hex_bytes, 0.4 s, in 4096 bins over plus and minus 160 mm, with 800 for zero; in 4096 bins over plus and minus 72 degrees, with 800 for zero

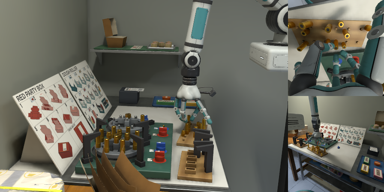R 193 432 1389, 0 100 0, -93 0 -38, 24, tips 0 -20 147, 113 -37 129, 12 16 146, -11 16 146, -113 -36 129. Base. Camera 525, 0 24 97, 100 -2 0

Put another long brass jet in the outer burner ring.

8007FC834800800800DA1800800800800800800800800800800800800800800800800800800
